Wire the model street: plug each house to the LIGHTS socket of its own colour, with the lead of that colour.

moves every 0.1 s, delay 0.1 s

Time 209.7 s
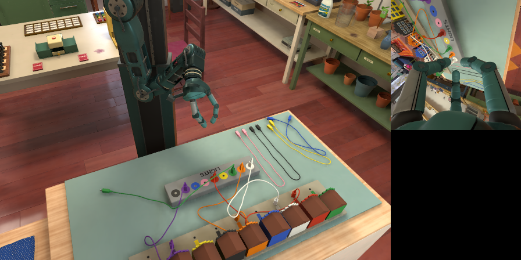C544 R509669433534582454545528584023t500480652i517510653m482510653e448669482

hold
hold
R500500500500501500500 B500500498
B499500492
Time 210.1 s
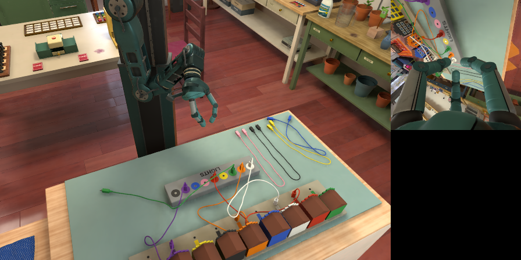C544 R508669433533583455545528585023t500480652i517510653m482510653e447669482

B499500483
B498500473
B497500464
B496500456
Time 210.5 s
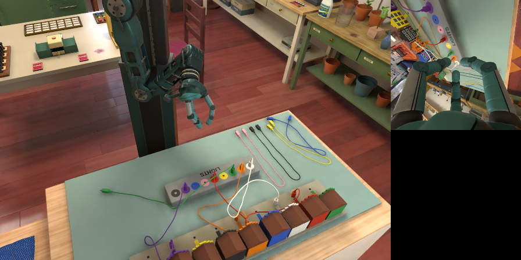C544 R504669430530583453551528581023t500480652i517510653m482510653e447669482

B496500449
B495500442
B495500435
R499500500 B494500430
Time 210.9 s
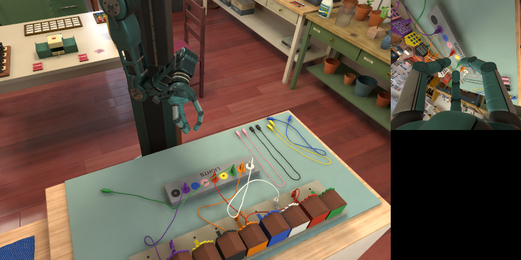C544 R492669423523583448563528573023t500480652i517510653m482510653e444669483

B494500426
B494501421
R500500500 B494501418
B493501416
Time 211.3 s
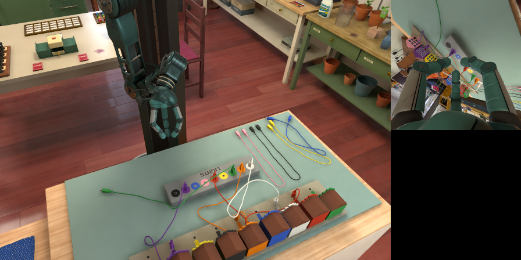C544 R473669416511583445577528557023t500480652i517510653m482510653e439669486

B493501416
B493501416
B493501417
B493501418
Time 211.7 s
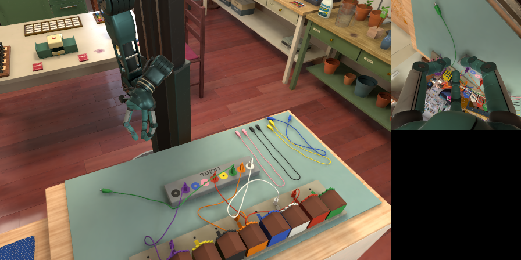C544 R451669414497583444589528536023t500480652i517510653m482510653e436669490

B494501421
B494501425
B495501430
B495501436
